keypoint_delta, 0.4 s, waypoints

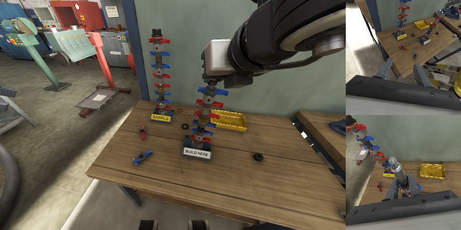R 105 124 286, -7 64 76, 100 0 9, 25. L -372 141 213, 63 64 44, 57 0 -82, 56. Base. Head 0 42. Camera 445, 0 66 75, 100 0 0

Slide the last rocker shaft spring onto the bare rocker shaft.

R501513500481499499514499503 L500500500 B500500500 E500499
